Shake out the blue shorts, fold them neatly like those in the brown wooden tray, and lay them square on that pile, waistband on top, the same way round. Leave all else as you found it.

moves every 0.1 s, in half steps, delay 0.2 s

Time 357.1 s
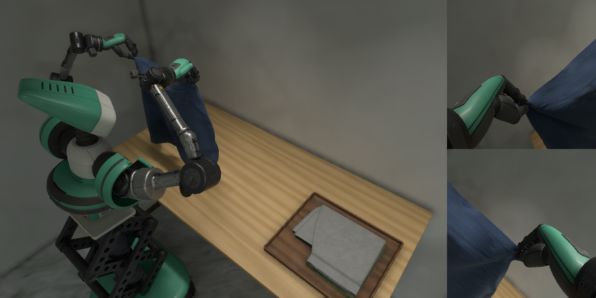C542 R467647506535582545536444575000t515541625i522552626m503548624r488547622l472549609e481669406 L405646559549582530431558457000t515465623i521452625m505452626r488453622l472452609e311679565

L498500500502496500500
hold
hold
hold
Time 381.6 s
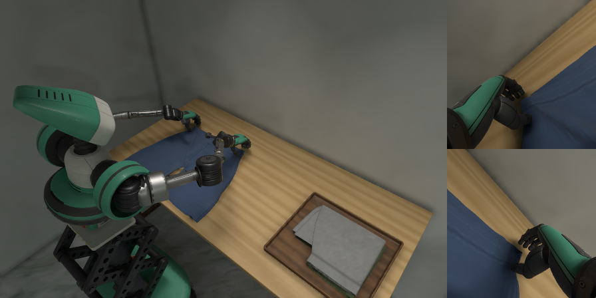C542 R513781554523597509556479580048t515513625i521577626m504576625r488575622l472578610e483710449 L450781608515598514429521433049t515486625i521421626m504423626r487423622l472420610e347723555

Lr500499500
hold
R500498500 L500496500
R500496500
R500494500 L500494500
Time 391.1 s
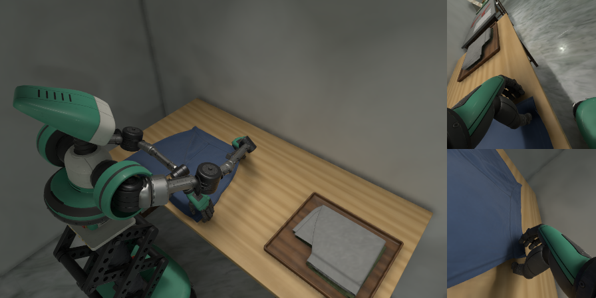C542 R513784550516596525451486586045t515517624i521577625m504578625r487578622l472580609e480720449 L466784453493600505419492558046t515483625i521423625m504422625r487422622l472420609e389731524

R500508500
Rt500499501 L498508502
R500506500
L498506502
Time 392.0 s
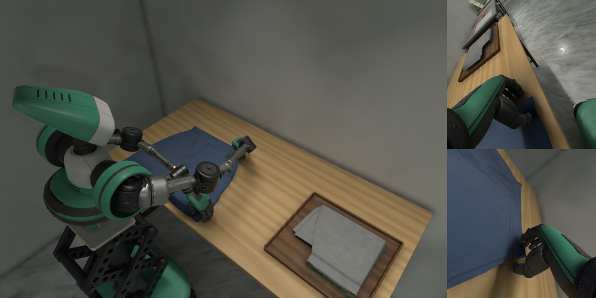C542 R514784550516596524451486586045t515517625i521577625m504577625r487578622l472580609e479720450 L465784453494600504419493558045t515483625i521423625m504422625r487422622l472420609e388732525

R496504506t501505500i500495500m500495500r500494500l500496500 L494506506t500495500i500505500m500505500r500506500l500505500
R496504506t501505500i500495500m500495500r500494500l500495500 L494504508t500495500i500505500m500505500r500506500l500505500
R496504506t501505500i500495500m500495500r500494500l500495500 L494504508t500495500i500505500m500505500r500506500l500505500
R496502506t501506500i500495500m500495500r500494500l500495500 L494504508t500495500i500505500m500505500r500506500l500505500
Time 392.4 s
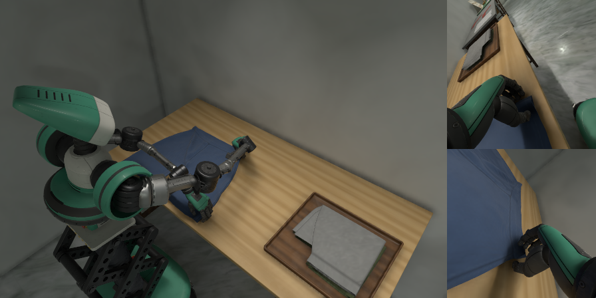C542 R513785551516596524451486586033t514521625i521569625m504569625r487568622l472573609e479720451 L465784454494600504419493558032t515476625i521427625m504430625r487431622l472428609e388732525

R496502506t501506500i500495500m500495500r500494500l500495500 L494504506t500495500i500505500m500505500r500506500l501505500
R496502506t501506500i500495500m500495500r500494500l501495500 L492504506t500495500i500506500m500505500r500506500l501506500
R496504504t501506500i500495500m500495500r500494499l501494500 L492504506t500495500i500506500m500505500r500506500l500506500
R496504504t501507500i500495500m500495500r500494499l500494500 L494504506t500494500i500506500m500505500r500506500l500505500
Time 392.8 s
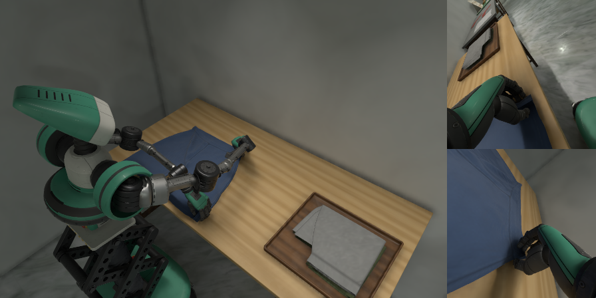C542 R513785552516596524451486586023t514526625i521564625m504564625r487562622l472567609e478720452 L464784455494600504419492558022t515471625i521432626m504436625r487438622l472434609e387732526

R496502506t501507500i500495500m500495500r500494500l500495500 L494504506t500494500i500506500m500505500r500506500l500505500
R496504508t501507500i500494500m500495500r500495500l500494500 L494506506t500494500i500506500m500506500r500506499l500505500
R496504506t501508499i500494500m500495500r500495500l500494500 L494504506t500494500i500506500m500506500r500506499l500505500
R496502504t501508499i500494500m500495500r500495500l500494500 L494504506t500493499i500507499m500506499r500506500l500506500
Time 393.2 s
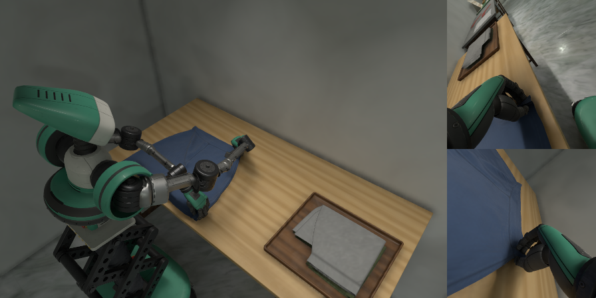C542 R512785553516596525451486586011t514532625i521558626m504558625r487554622l472560609e478720453 L463784455494600505419492558010t515465625i521438626m504441626r487445622l472441609e386732527

R496504504t501508499i500493499m500494500r500495500l500494500 L494504506t500492499i500507499m500507499r500505500l500506500
R498504504t501506499i500492498m500494499l500494500 L494504506t500491499i500507500m500507499l500506500
Rt501503499m500493499 Lt500497499m500502499
Rt502518494i499490496m501495497 L498506504i500507498
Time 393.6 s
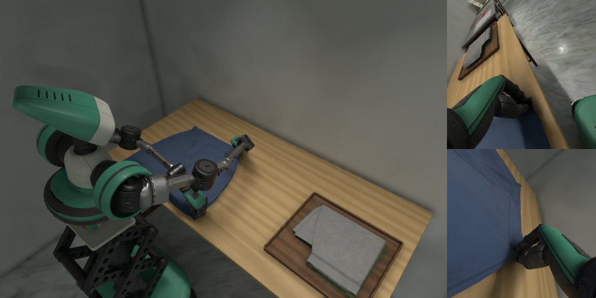C542 R512785554516596525451486586002t514536625i521553626m504552626r487548622l472553610e477720454 L462784456494600505419492558001t515461626i521445626m504445627r487452622l472448610e386732528

R500504502t504531487i498483493m501493495 Lt501487496i499507497m501506497
Rt506541479i497478489m501491493 Lt503473490i499512495m501510496
Rm501490494 Lt505461481i498519491m501513494
Lt505459479i498521490m501514493
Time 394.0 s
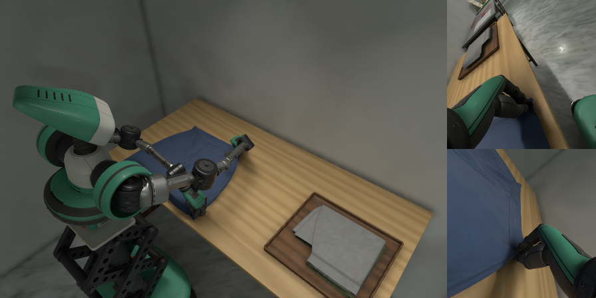C542 R511785554516596525451486586000t513538625i517552626m504551625r487547622l472549610e476720454 L461784456494600505419492558000t515462626i521448626m504445626r487452622l472451609e385732528

hold
hold
hold
R498496500 L494496506
R498490500 L488484512500500500500
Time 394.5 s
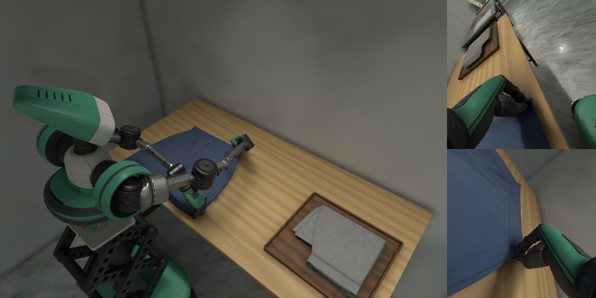C542 R512785554516596525451486586000t515539624i521552626m506551626r487547622l472549610e476720455 L461784456494600505419492558000t514460625i520447626m505446626r487453622l472451609e385732528

R498484502498500498500 L484474516498500498500
R496482504 L484468516i499523489
R494478504 L484464518
R494478504500502498500 L482460518498500498500
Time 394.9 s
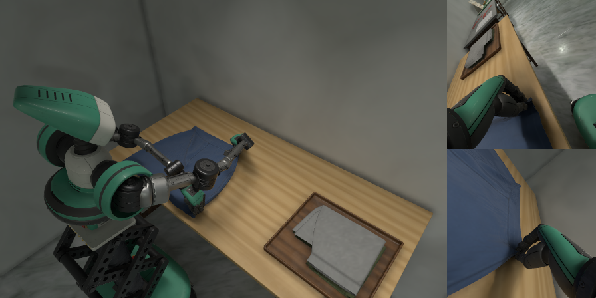C542 R511783555517596524451487586000t515539624i521552626m506551626r487547622l472549610e477720454 L459781459494600504419493558000t514459625i520446626m505448626r487453622l472451609e384731531

R496476504500500496500 L480456520498500496500
R494476506498498496500 L480452520496502496500
R492476506498498496500 L478448524496502496500
R490474508498498496500 L476444526496502496500
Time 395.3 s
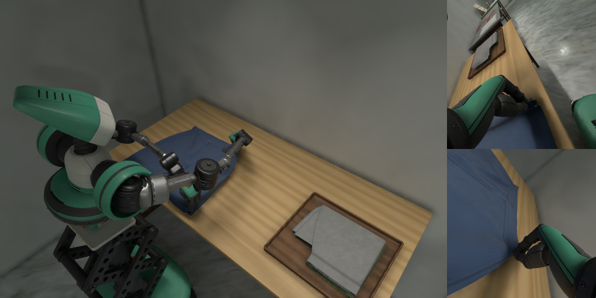C542 R510779556518595524451488586000t515539624i521552626m506551626r487547622l472549610e479718452 L456773462497600503419496558000t514459625i520446626m505448626r487453622l472451609e380729536

R492472506498498496500 L474442526498502496500
R490472506498498496500 L474440526496504496500
R490474508498498496500 L472440528496504496500e470474532
R490476508498498496500 L472442528496502496500
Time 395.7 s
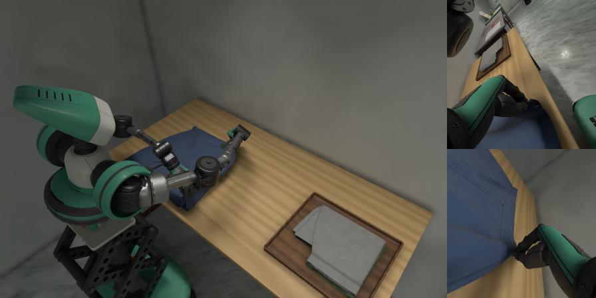C542 R509773557521595522449491586000t515539624i521552626m506551626r487547622l472549610e480714452 L450760468500600500420500560000t514459625i520446626m505448626r487453622l472451609e373725543

R488476508498498496500 L472444528496502494500
R490476508498498496500 L474446528496502494500
R490476510498496494500 L474448528496502496500
R488480510496496494500 L472450528496500496500
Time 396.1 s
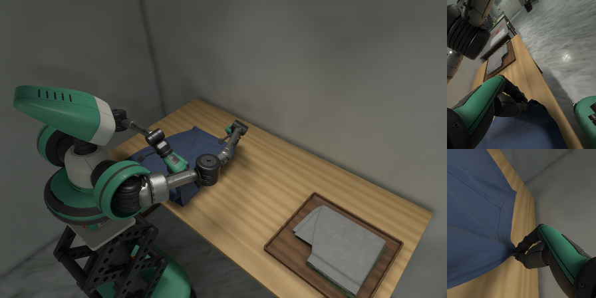C542 R507768559524595521448494585000t515539624i521552626m506551626r487547622l472549610e481711452 L445749474504600497421506561000t514459625i520446626m505448626r487453622l472451609e366721549

R488478510 L472450528496500494500
R488480508496498496500 L470450528496502494500
R488480508498498496500e498480508 L470452528496502496500
R486480510498498494500 L472456528496502496500
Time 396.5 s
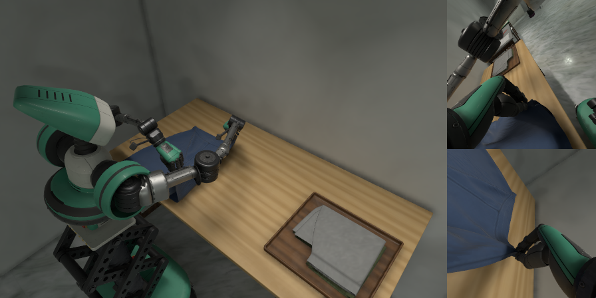C542 R505764560526595520446497584000t515539624i521552626m506551626r487547622l472549610e480709454 L440740479508600494421510561000t514459625i520446626m505448626r487453622l472451609e361719552

L482470518
hold
Lt506461479
hold
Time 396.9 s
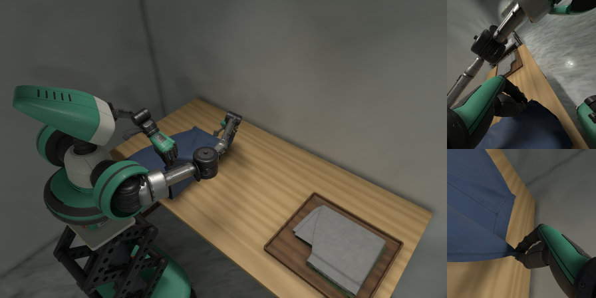C542 R503761562529594519445500584000t515539624i521552626m506551626r487547622l472549610e480706455 L436732483510599492422513562000t514459625i520446626m505448626r487453622l472451609e354716555

R500498500
hold
hold
R498498500
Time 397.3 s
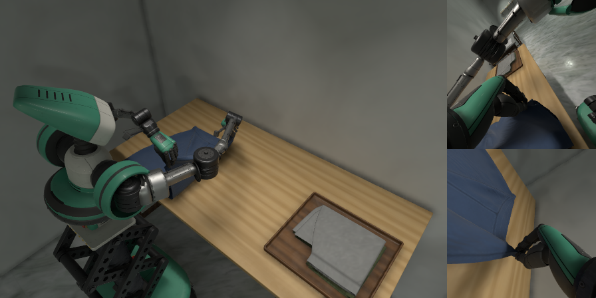C542 R503762562528594519445500584000t515539624i521552626m506551626r487547622l472549610e480706455 L436732483510599492422513562000t514459625i520446626m505448626r487453622l472451609e354716555

R498498500
hold
R500498500
hold
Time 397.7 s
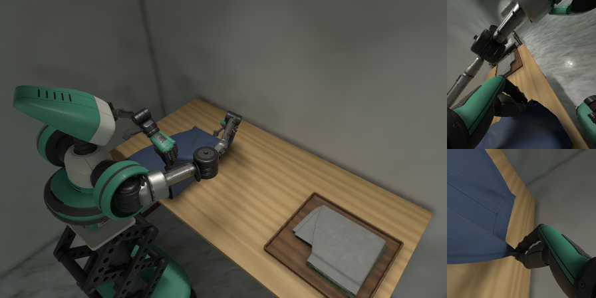C542 R503761562528594519445500584000t515539624i521552626m506551626r487547622l472549610e480706455 L436732483510599492422513562000t514459625i520446626m505448626r487453622l472451609e354716555

hold
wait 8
B500502500
B500509500
B500521500
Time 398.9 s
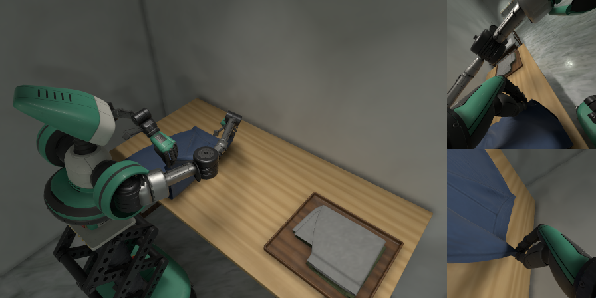C542 R503761562528594519445500584000t515539624i521552626m506551626r487547622l472549610e479706455 L436732483510599492422513562000t514459625i520446626m505448626r487453622l472451609e354716555

B500534500
L492498506498500498500 B500546500
B500554500
B500560500
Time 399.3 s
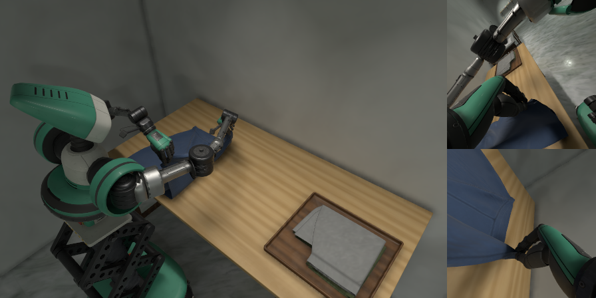C542 R496761568528594519445499584000t515539624i521552626m506551626r487547622l472549610e474706460 L430733488510599492422512562000t514459625i520446626m505448626r487453622l472451609e348716560

B500563500
B500563499
B500559499
B500553500
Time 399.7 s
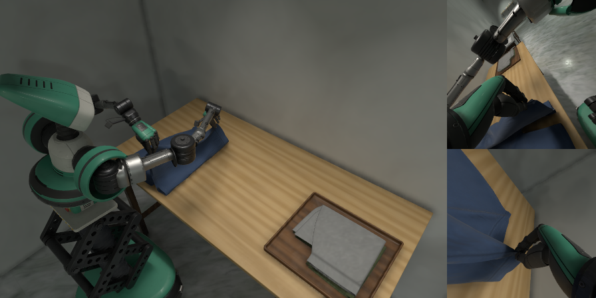C542 R475761586528594519445500584000t515539624i521552626m506551626r487547622l472549610e452706479 L408732507510599491423513562000t514459625i520446626m505448626r487453622l472451609e326717579

B500545500
B500534500
B500521500
B500509500
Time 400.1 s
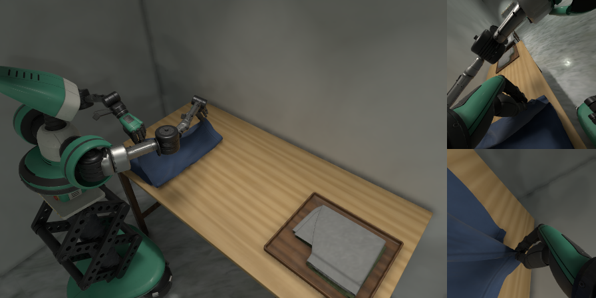C542 R460761599529594519445500584000t515539624i521552626m506551626r487547622l472549610e437706491 L393732520511599491423514562000t514459625i520446626m505448626r487453622l472451609e311717592

hold
hold
hold
hold
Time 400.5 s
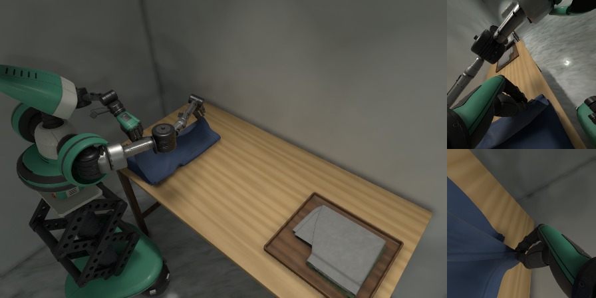C542 R459761600529594519445500584000t515539624i521552626m506551626r487547622l472549610e436706493 L392733521510599491423514562000t514459625i520446626m505448626r487453622l472451609e310717593

hold
hold
hold
hold
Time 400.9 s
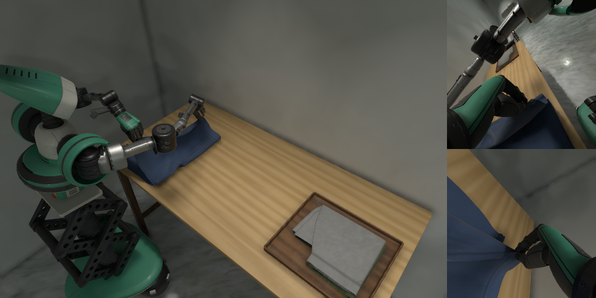C542 R459761600529594519445500584000t515539624i521552626m506551626r487547622l472549610e436706493 L392732521510599491423514562000t514459625i520446626m505448626r487453622l472451609e310717593

hold
hold
hold
hold
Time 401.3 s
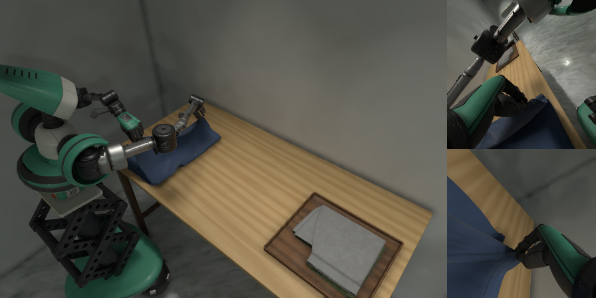C542 R459761600528594519445500584000t515539624i521552626m506551626r487547622l472549610e436706493 L392732521510599491423513562000t514459625i520446626m505448626r487453622l472451609e310717593

hold
hold
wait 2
R498504502 L488510508498500498500
R494508504500498498500 L478520518496502494500
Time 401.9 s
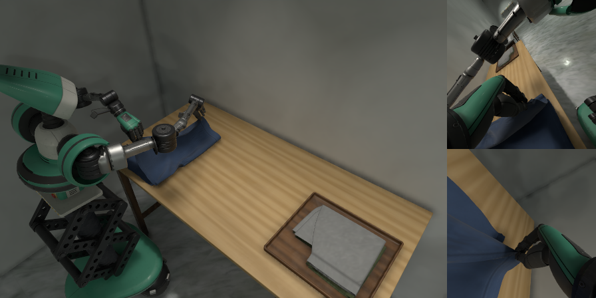C542 R459761600528594519445500584000t515539624i521552626m506551626r487547622l472549610e436706493 L392732521510599491423513562000t514459625i520446626m505448626r487453622l472451609e310717593

R490512506498498496500 L468530524496502494500
R490510508498498496500 L466530526494502492500
R490512508 L466534526494500492500
R490514508500498498500 L466538528494502492500
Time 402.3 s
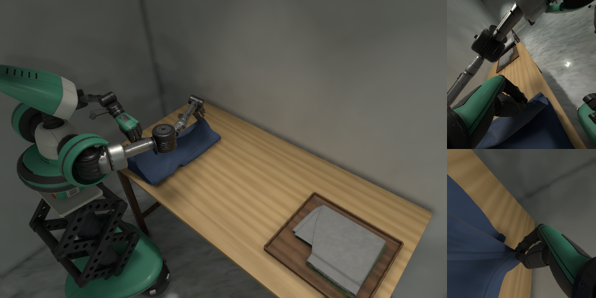C542 R458763600530594518445501583000t515539624i521552626m506551626r487547622l472549610e435707494 L388737524513598489424517562000t514459625i520446626m505448626r487453622l472451609e298721594

R490516508500498496500 L466540528494502494500
R492516506498498496500 L466542528494502492500
R490516508498498496500 L464544528494502492500
R490518508498496496500 L464546528492502492500
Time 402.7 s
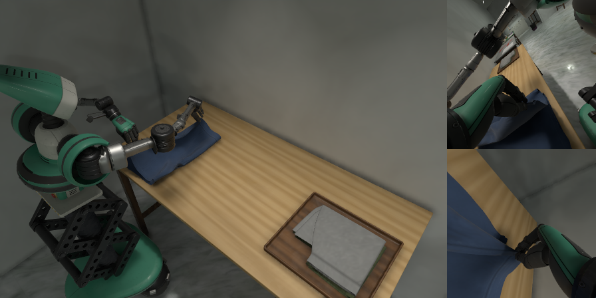C542 R456766602531593519444502583000t515539624i521552626m506551626r487547622l472549610e434708496 L382743529518597485425524562000t514459625i520446626m505448626r487453622l472451609e286724593

R490518508498496496500 L466546528492502492500
R492518506498498496500 L468548526494502492500
R492516508498498496500 L468550526494502492500
R494518506498498494500 L468550524494502494500
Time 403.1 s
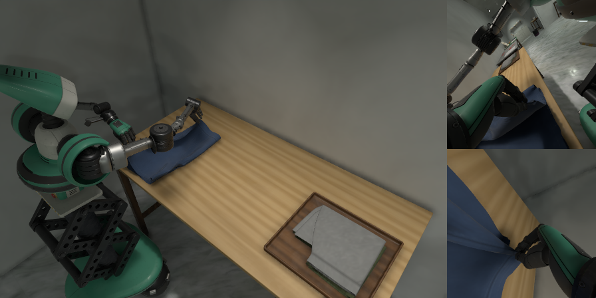C542 R455769603533593518442505581000t515539624i521552626m506551626r487547622l472549610e431709498 L376752534524595479428531562000t514459625i520446626m505448626r487453622l472451609e270724590

R490518506498496494500 L468550524494502494500
R492518506498496494500 L470550522496502494500
R494518506498496496500 L472550522496502494500
R492518506498496496500 L474548520494502494500
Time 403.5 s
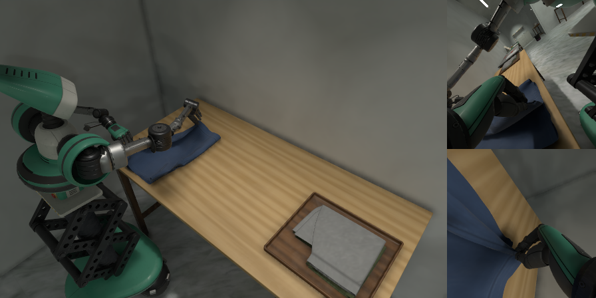C542 R453773605536592517441508580000t515539624i521552626m506551626r487547622l472549610e429711500 L370762539528593475430538561000t514459625i520446626m505448626r487453622l472451609e259723586

R494516506496498496500 L476546518494502494500
R494514506496498496500 L478546516496502494500
R494514504498498496500 L480542516496502494500
R494514504498498496500 L482538514496502494500
